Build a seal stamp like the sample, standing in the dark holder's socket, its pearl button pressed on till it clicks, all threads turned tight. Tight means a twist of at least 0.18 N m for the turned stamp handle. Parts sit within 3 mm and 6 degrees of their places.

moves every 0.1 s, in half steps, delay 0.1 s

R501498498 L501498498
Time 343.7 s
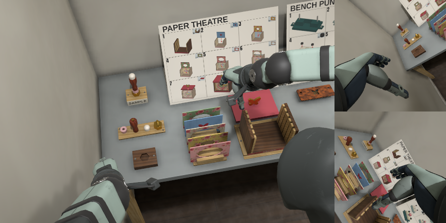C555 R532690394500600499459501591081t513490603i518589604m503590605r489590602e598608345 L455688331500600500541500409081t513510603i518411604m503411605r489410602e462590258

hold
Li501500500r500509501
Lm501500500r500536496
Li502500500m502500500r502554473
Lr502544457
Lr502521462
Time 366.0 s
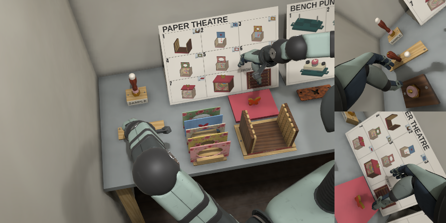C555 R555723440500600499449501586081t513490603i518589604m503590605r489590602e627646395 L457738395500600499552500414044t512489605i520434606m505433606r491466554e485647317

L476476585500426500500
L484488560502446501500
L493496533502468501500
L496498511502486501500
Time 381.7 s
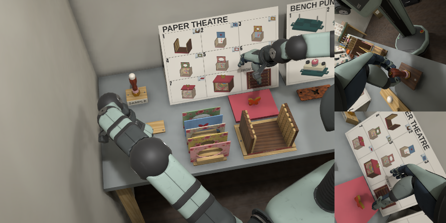C555 R555723440500600499449501586081t513490603i518589604m503590605r489590602e627646395 L462734382484599506406483530021t513479604i521445605m505445605r491465547e481659330

L498500496500614500500
L498500496501614498500e560506556
L498500496501610498500
L498498496503590499500e559512546
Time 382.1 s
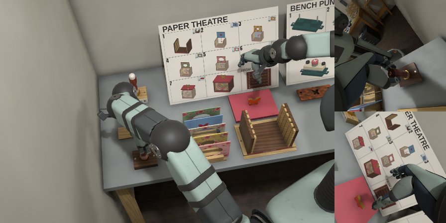C555 R555723440500600499449501586081t513490603i518589604m503590605r489590602e627646395 L462734382494599516460483590021t513479604i520446605m505445605r491465547e491661342

L499498497502566501500
L499500497500536500500
hold
hold
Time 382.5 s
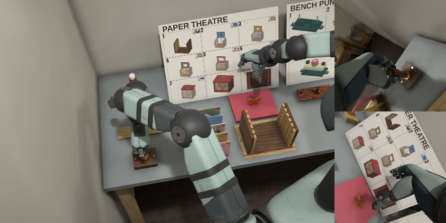C555 R555723440500600499449501586081t513490603i518589604m503590605r489590602e627646395 L462734382500599517500483599021t513479604i520446605m505445605r491465547e503663350

hold
L501498498
L501498498500498500500t500492498i499504499m500504499
L501498498500496500500t500501500i500501500m500501500e483508497
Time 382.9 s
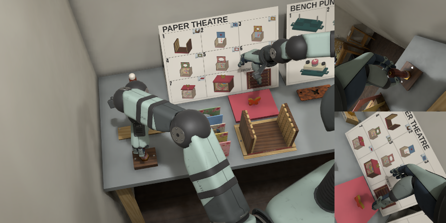C555 R555723440500600499449501586081t513490603i518589604m503590605r489590602e627646395 L462734383500599517499483599021t513479604i520445605m505445605r491465547e502663350

L502498497500492500500i500499500m500499500e479510497
L502500497500488500500e478506494
L501500498502478501500t500500499i500499500m500499500
L502498497502460501500t500501500i500499500m500499500
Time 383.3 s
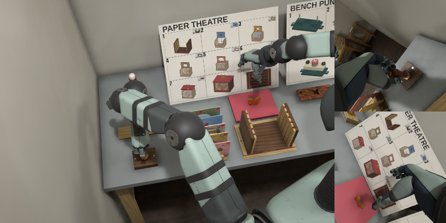C555 R555723440500600499449501586081t513490603i518589604m503590605r489590602e627646395 L462734383499599517492483598024t513481604i521444605m505443605r491465547e499663349

L504498498500436500500t500505500i500494500m500494500
L504500500500412500500i500493500m500493500r500501504
L504500500500396500500m500495500r500502505
L504498500500390500500t500501500i499497500r500501506
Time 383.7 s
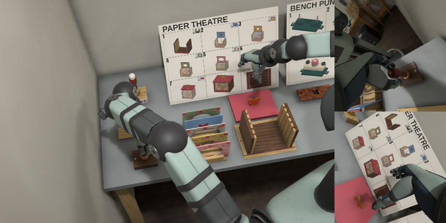C555 R555723440500600499449501586081t513490603i518589604m503590605r489590602e627646395 L462735383490599514443483581034t513485604i521438606m505437606r491465549e490662342

L504498500499390502500i499499500r500500505
L504498500499390502500r500500503
L503498502500390500500r500500502
L501498503500390500500
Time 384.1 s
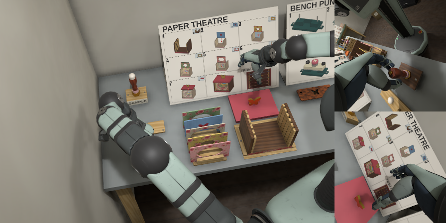C555 R555723440500600499449501586081t513490603i518589604m503590605r489590602e627646395 L462734383483599502402483513036t513485604i520437606m505436606r491466555e481659332

L499498502500390500500
L500498500500390500500
L500498500500392500500e497474445
L500498500499392502500
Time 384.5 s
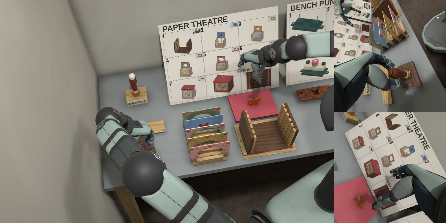C555 R555723440500600499449501586081t513490603i518589604m503590605r489590602e627646395 L462735383487599489424483437036t513485604i520437606m505436606r491466555e479653319

L497498501499390502500
L497496501500390500500
L497498498500390500500
L498498496499390502500e525480501
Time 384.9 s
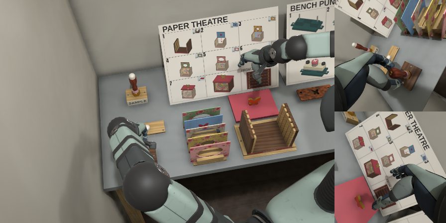C555 R555723440500600499449501586081t513490603i518589604m503590605r489590602e627646395 L462734383500598483493483402036t513485604i520437606m505436606r491466555e481647310

L499498497499390502500
L499498497500390500500
L499500497499390502500
L499500497499390502500
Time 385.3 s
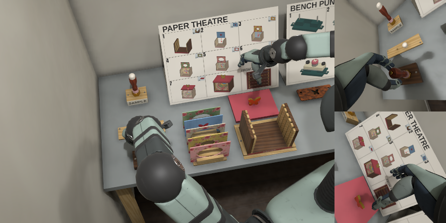C555 R555723440500600499449501586081t513490603i518589604m503590605r489590602e627647395 L461734382513598487567482428036t513485604i520437606m505436606r491466555e488643313

L501500498499390502500
L503500495500390500500
L503500495500388500500
L503498495499388502500
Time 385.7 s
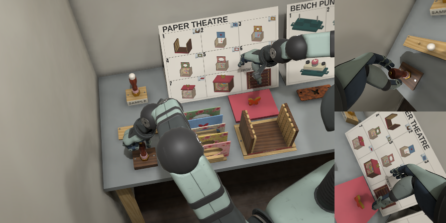C555 R555723440500600499449501586081t513490603i518589604m503590605r489590602e627647395 L462734382518598500598482499036t513485604i520437606m505436606r491466555e497644326

L502500497499402502500
L504500498500424500500
L502500497500450500500
hold
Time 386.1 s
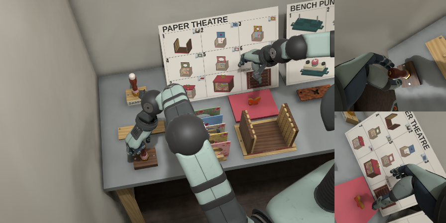C555 R555723440500600499449501586081t513490603i518589604m503590605r489590602e627647395 L462734383515598511578482560036t513485604i520437606m505436606r491466555e500650338

hold
L501498498500500500500
hold
hold
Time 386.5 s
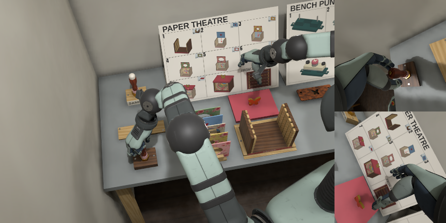C555 R555723440500600499449501586081t513490603i518589604m503590605r489590602e627646395 L462734383514598511575482564036t513485604i520437606m505436606r491466555e501651339

L499498497t500497501i500504500m500504500
L498498496500502500500t500495501i500506500m500506500
Lt500495500
Lt500494500i500506500m500506500
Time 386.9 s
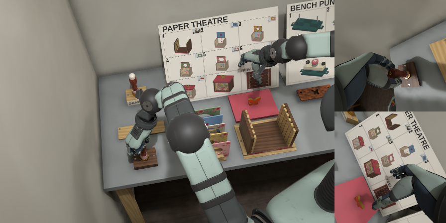C555 R555723440500600499449501586081t513490603i518589604m503590605r489590602e627647395 L462734382514598511576482563029t513482605i520441606m505441606r491466555e501651339

L501498498t500494500i500506500m500506500
Lt500499500i500506500m500506500
Lt500495499i500502499m500502499
Lt501488496i499504498m500504497r500500498
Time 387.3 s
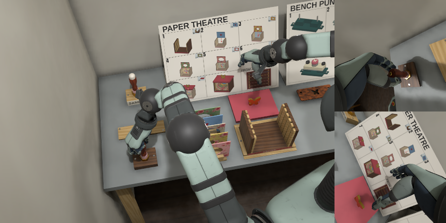C555 R555723440500600499449501586081t513490603i518589604m503590605r489590602e627647395 L462734382514598511576482563023t513481605i520446606m505445606r491466555e501651339

Lt501481495i499506498m500506497
L501498498500504500500i499507498m500507497r500500497
L500498500500510500500i499509498m500509497
L500498500500522500500r500500498
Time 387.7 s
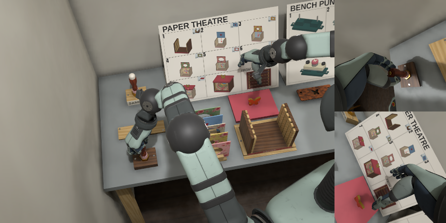C555 R555723440500600499449501586081t513490603i518589604m503590605r489590602e627647395 L462734383514598510577482562021t513478604i520445606m505444605r491466553e501651339

L499498497502534501500r500500498
L499498497503556499500r500500498
L500498500501578498500
L500498500501596498500r500499498
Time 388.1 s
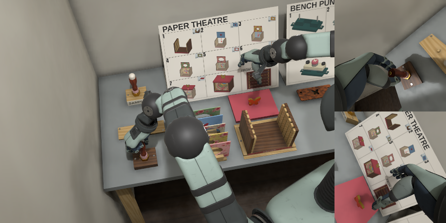C555 R555723440500600499449501586081t513490603i518589604m503590605r489590602e627647395 L462734383517598506593482533021t513478605i520445606m505444606r491466550e500648335

L500498500501608498500
L500498500501614498500
L502498501501614498500t501484495r500499498
L503498502503614499500
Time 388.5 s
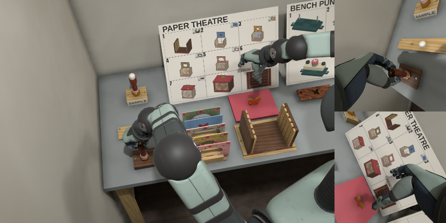C555 R555723440500600499449501586081t513490603i518589604m503590605r489590602e627647395 L462734383516598492588482457021t513478605i520445606m505444606r491465549e495642322

L503498502503616499500
L503498499501616498500e446522457
L503496499500616500500
L505498499500616500500
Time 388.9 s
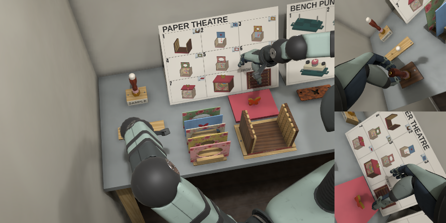C555 R555723440500600499449501586081t513490603i518589604m503590605r489590602e627647395 L462734383505598483525482405021t513478604i520445606m505444606r491464547e485644311

L505498499503616499500
L506498497501616498500
L505498496500614500500
L505498496502616501500
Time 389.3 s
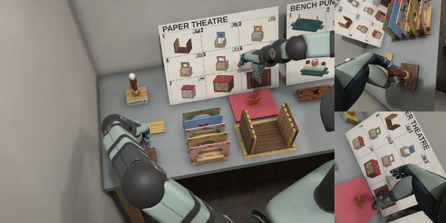C555 R555723440500600499449501586081t513490603i518589604m503590605r489590602e627647395 L462734383491599485445483418021t513478604i520445606m505444606r491464547e479650312

L505498496502616501500
L503498495500616500500
L503498495500616500500
L501500494500616500500
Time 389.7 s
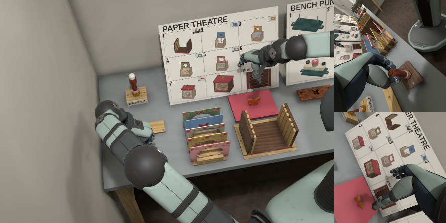C555 R555723440500600499449501586081t513490603i518589604m503590605r489590602e627646395 L462734383483599498402483489021t513478604i520445606m505444606r491464547e479656324

L500500493500614500500
L500500493500614500500
L499500495500614500500
L498500496502614501500
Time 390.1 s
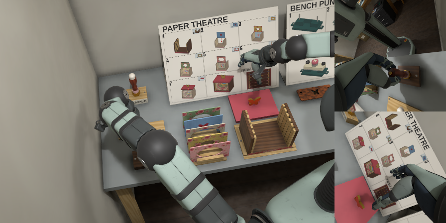C555 R555723440500600499449501586081t513490603i518589604m503590605r489590602e627646395 L462734382488599512427483566021t513478604i520445606m505444606r491464547e484662337

L498500496503608499500e562506552
L499498497501574498500
L501498498500540500500
L499498497500522500500
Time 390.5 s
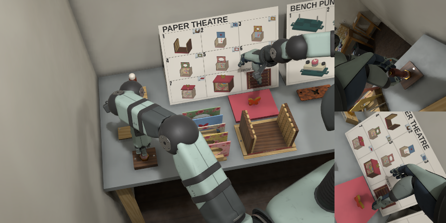C555 R555723440500600499449501586081t513490603i518589604m503590605r489590602e627646395 L462734383498599517485483597021t513478604i520445606m505444606r491464547e497663347

L499498497500518500500
L499500497502518501500
L501498498502516501500
L503498499500510500500
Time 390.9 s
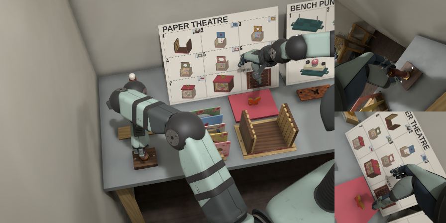C555 R555723440500600499449501586081t513490603i518589604m503590605r489590602e627646395 L462734383500599517498483599021t513478604i520445606m505444606r491464547e500664350

hold
hold
L500498496502498501500t500488497i499507498m500506498
L502498497502494501500t500496499i500502499m500502499
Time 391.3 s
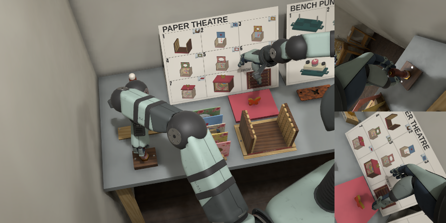C555 R555723440500600499449501586081t513490603i518589604m503590605r489590602e627646395 L462734383500599517500483599021t513478604i520445606m505444606r491464547e501664350

L501498498500490500500t500501500i500499500m500499500
L501498498500484500500
L502500497500468500500t500501500i500499500m500499500
L504500498500450500500i500499500m500499500
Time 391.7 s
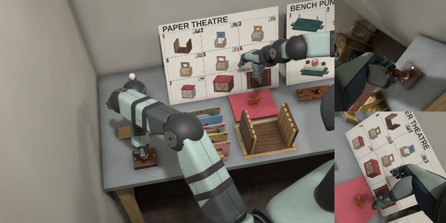C555 R555723440500600499449501586081t513490603i518589604m503590605r489590602e627646395 L462734383498599517490483598024t513480605i521444606m505443606r491464547e499664349

L504500498502424501500t500503500i500497500m500497500
L503500499502402501500t500506500i500493500m500494500r500501502
L504500500500392500500t500505500i499494500r500501504
L504498500497390501500t500502500r500502505
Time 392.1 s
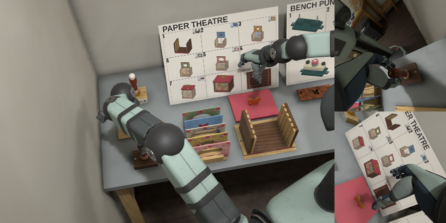C555 R555723440500600499449501586081t513490603i518589604m503590605r489590602e627646395 L462735383489598513435483574033t513484605i521439606m505438606r491465548e488662341

L504498500497390501500r500501505
L503498502500390500500r500500504
L502498501502390501500r500500503
L502498501499390502500
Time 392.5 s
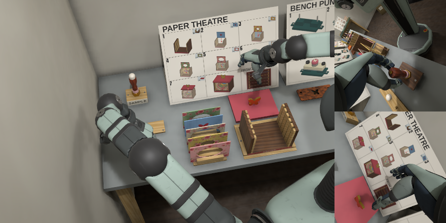C555 R555723440500600499449501586081t513490603i518589604m503590605r489590602e627646395 L462735383483599500401483503036t513485605i520436606m505436606r491466554e480659330

L499498502499390502500
L499498502500392500500
L499498502500390500500e499474446
L498498499500390500500
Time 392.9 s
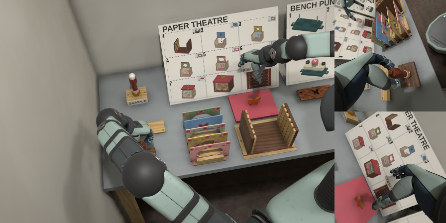C555 R555723440500600499449501586081t513490603i518589604m503590605r489590602e627646395 L462735383488599487430483431036t513485605i520436606m505436606r492466555e479652318

L497498498499390502500
L498498499499390502500
L498498499499390502500
L498498499499390502500
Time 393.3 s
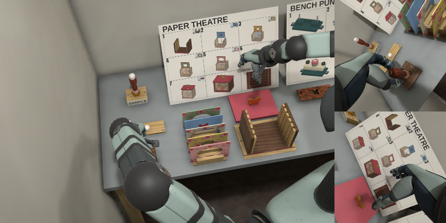C555 R555723440500600499449501586081t513490603i518589604m503590605r489590602e627646395 L461735383501598482503482402036t513485605i520436606m505436606r492466555e481647310

L499498497500390500500
L499498497500390500500
L500500496499390502500
L502500497499390502500
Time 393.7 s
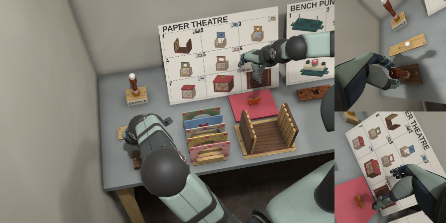C555 R555723440500600499449501586081t513490603i518589604m503590605r489590602e627646395 L461735383514598488574482435036t513485605i520436606m505436606r492466555e490642315

L502500497499390502500
L502498497499390502500
L502500497499390502500
L502500497499392502500
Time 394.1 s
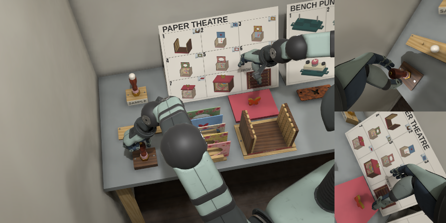C555 R555723440500600499449501586081t513490603i518589604m503590605r489590602e627646395 L462734383518598501598482509036t513485605i520436606m505436606r492466555e499644328

L502500497500412500500
L502500497500436500500
L500498496500466500500
L502498497500488500500
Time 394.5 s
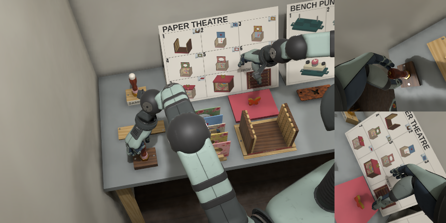C555 R555723440500600499449501586081t513490603i518589604m503590605r489590602e627646395 L462735383514598511577482562036t513485605i520436606m505436606r492466555e501651339

hold
hold
L499500497t500498500i500503500m500503500
L498502496t500495500i500506500m500506500
L498500496500502500500i500507500m500506500
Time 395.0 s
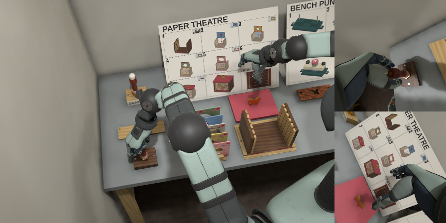C555 R555723440500600499449501586081t513490603i518589604m503590605r489590602e627646395 L462735383514598511575482563035t513484605i520437606m505437606r492466555e502651340

Lt499495500i500507500m500507500
Lt499495500i500507500m500507500
Lt500500499i500507499m500507499
Lt500495499i500503499m500503499
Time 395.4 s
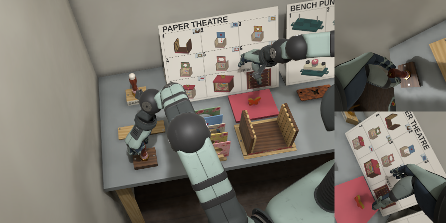C555 R555723440500600499449501586081t513490603i518589604m503590605r489590602e627646395 L462735382514598511576482563024t513480605i520445606m505444606r492466555e501651340

L501500498t501487497i499504498m500504497r500500498
Lt502480495i499505498m499505497
Li499507498m499507497r500500497
Li499509498m500509497
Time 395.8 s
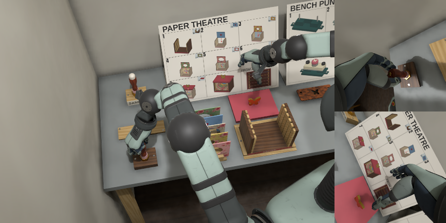C555 R555723440500600499449501586081t513490603i518589604m503590605r489590602e627646395 L462735382514598511576482563021t513479604i520446605m505445605r492466554e501651340

L501498498500502500500t501484496r500500498
L501498498500506500500r500500498
L501498498502514501500i498509497r500500498
L501498498502526501500
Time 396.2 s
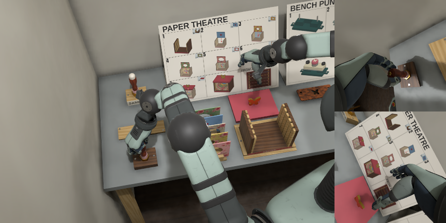C555 R555723440500600499449501586081t513490603i518589604m503590605r489590602e627646395 L462735383514598510577482561021t513479605i520446606m506445606r492466551e501651340

L498500499500546500500r500499498
L498500499501566498500
L500498500501586498500e478474450
L500498500501604498500m499508497r500499498
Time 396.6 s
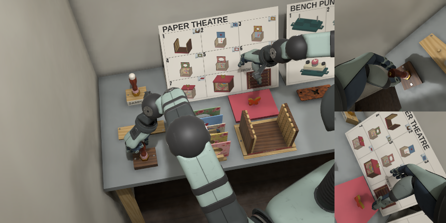C555 R555723440500600499449501586081t513490603i518589604m503590605r489590602e627646395 L462735383517598506593482533021t513479605i520446606m506445606r492465549e500647334

L499498502501612498500
L500498500503614499500
L502498501503616499500
L502498501501616498500
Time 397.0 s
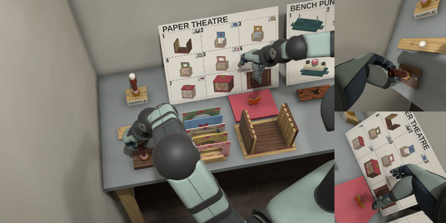C555 R555723440500600499449501586081t513490603i518589604m503590605r489590602e627646395 L461735383516598492588482457021t513479605i520446606m505446606r491465547e494642321

L503498499501614498500
L503498499503614499500
L504498500502616501500
L505498499500616500500
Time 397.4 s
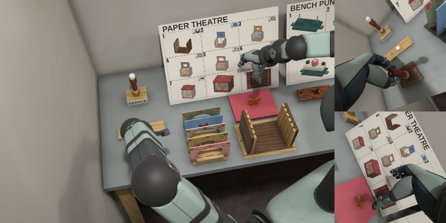C555 R555723440500600499449501586081t513490603i518589604m503590605r489590602e627646395 L461735383503599483515483403021t513479605i520446606m505446606r491464547e482646310

L505498499500616500500
L504498498500616500500
L505498496500616500500
L505498496501616498500
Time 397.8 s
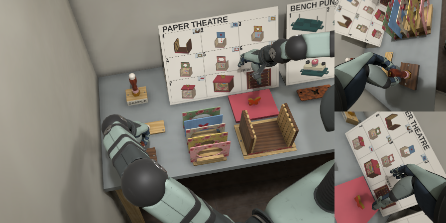C555 R555723440500600499449501586081t513490603i518589604m503590605r489590602e627646395 L462735383491598485445483418021t513479605i520446606m505445606r491464547e479650314

L504498493501616498500t499483495r500499500
L504500493500616500500
L501500494502616501500
L501500494500614500500
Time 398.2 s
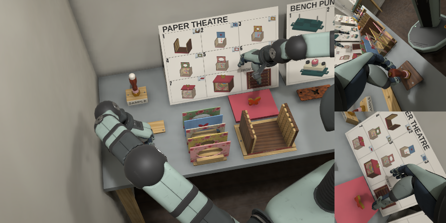C555 R555723440500600499449501586081t513490603i518589604m503590605r489590602e627646395 L462735383483599498402483489021t513479605i520446606m505445606r491464547e479657326

L499500495500614500500
L499500495500614500500
L499500495502616501500
L498500496503616499500e561508554
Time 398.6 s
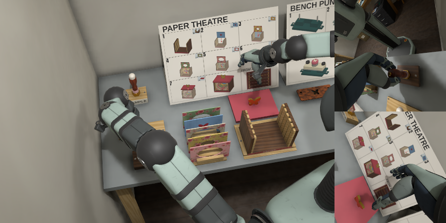C555 R555723440500600499449501586081t513490603i518589604m503590605r489590602e627646395 L462735382488599512427483566021t512479605i520446606m505445606r491464547e485663338

L498500499501600498500
L499500497500578500500
L499500497500550500500
L501498498500522500500
